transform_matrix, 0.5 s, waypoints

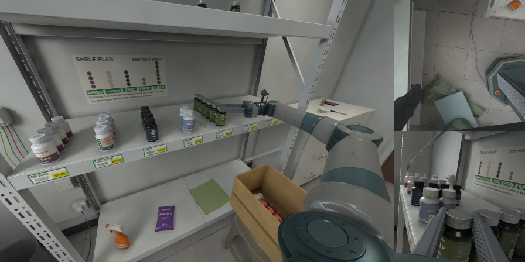R 587 -618 867, 68 73 0, 73 -68 1, 41. L 503 549 1105, 0 0 -100, 0 -100 0, 128. Base. Head -40 28. Camera 123 -60 1107, 68 -57 -46, -64 -77 0
right matrix: -0.007 0.734 0.679 0.587 0.007 -0.679 0.734 -0.618 1.000 0.010 0.000 0.867; gripper: 0.041
left matrix: 1.000 0.001 -0.002 0.503 0.001 -1.000 0.000 0.549 -0.002 0.000 -1.000 1.105; gripper: 0.128
base: 0.000 0.000 0.000
head: -0.700 0.480

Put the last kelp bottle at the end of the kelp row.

right matrix: -0.007 0.734 0.679 0.587 0.006 -0.679 0.734 -0.618 1.000 0.009 0.001 0.867; gripper: 0.055
left matrix: 1.000 0.001 -0.001 0.503 0.001 -1.000 -0.001 0.549 -0.001 0.001 -1.000 1.105
